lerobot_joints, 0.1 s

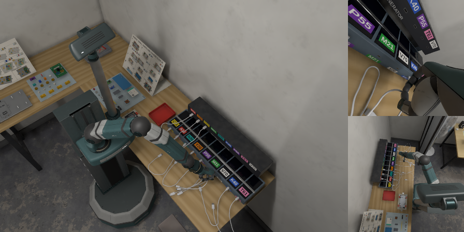R joints -36 53 92 -6 -31, 592 384 83, 30 -16 -94, 50 87 1, 0, tips 18 37 106, 20 50 107, 6 45 62. Torso joints 711. Base. Camera 997 -148 1703, -46 34 -82, 63 77 -3
{"j1.pos": -36.2, "j2.pos": 52.7, "j3.pos": 91.8, "j4.pos": -6.1, "j5.pos": -30.7, "grip.pos": 0, "thumb_x.pos": 17.6, "thumb_y.pos": 37.3, "thumb_z.pos": 106.3, "index_x.pos": 19.5, "index_y.pos": 50.3, "index_z.pos": 107.3, "middle_x.pos": 6.4, "middle_y.pos": 45.1, "middle_z.pos": 62.5, "t1.pos": 710.6, "forward.pos": 0.0, "left.pos": 0.0, "turn_left.pos": 0.0}

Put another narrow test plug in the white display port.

{"j1.pos": -36.1, "j2.pos": 52.6, "j3.pos": 91.9, "j4.pos": -5.9, "j5.pos": -31.3, "grip.pos": 0, "thumb_x.pos": 18.7, "thumb_y.pos": 44.5, "thumb_z.pos": 102.2, "index_x.pos": 20.6, "index_y.pos": 44.4, "index_z.pos": 103.5, "middle_x.pos": 6.4, "middle_y.pos": 44.4, "middle_z.pos": 63.1, "t1.pos": 710.6, "forward.pos": 0.1, "left.pos": 0.0, "turn_left.pos": 0.0}
